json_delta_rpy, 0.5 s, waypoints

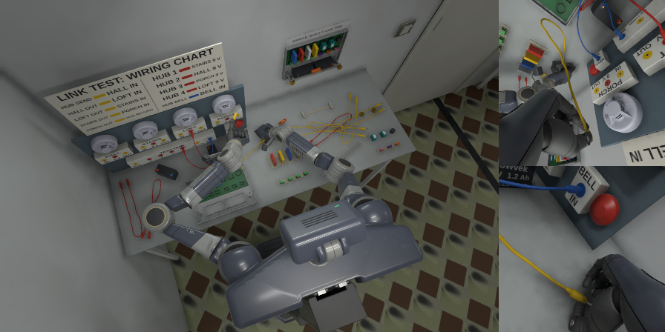R 667 -80 4, 0 0 -100, 89 45 0, 13, tips 17 27 106, 17 67 108, 7 44 74, -10 40 66, -22 39 59. L 615 71 371, 97 -26 0, 7 25 97, 0, tips 16 -37 124, 17 -54 126, 6 -45 63, -10 -42 57, -22 -41 52. Base. Camera 11 177 1474, 35 -9 -93, -32 -95 -3

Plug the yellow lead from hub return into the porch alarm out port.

{"right": {"position": {"x": -0.1, "y": -0.4, "z": -5.9}, "rotation": {"roll": 0.0, "pitch": -0.4, "yaw": -0.1}, "thumb": {"thumb_x": 0.0, "thumb_y": -0.1, "thumb_z": 0.0}, "index": {"index_x": -0.1, "index_y": -0.2, "index_z": 0.0}, "middle": {"middle_x": 0.0, "middle_y": 0.1, "middle_z": -0.7}, "ring": {"ring_x": 0.0, "ring_y": 0.1, "ring_z": -0.2}, "little": {"little_x": 0.1, "little_y": 0.0, "little_z": 0.0}}, "left": {"position": {"x": 0.1, "y": -0.1, "z": 0.0}, "thumb": {"thumb_x": 0.6, "thumb_y": -7.0, "thumb_z": -2.1}, "index": {"index_x": 1.2, "index_y": 8.5, "index_z": -3.0}, "middle": {"middle_x": 0.0, "middle_y": 0.6, "middle_z": 0.6}, "ring": {"ring_x": -0.2, "ring_y": -0.2, "ring_z": -0.1}, "little": {"little_x": 0.8, "little_y": 0.8, "little_z": 0.5}}, "base": {"forward": 0.0, "left": -0.1, "turn_left": 0.0}}
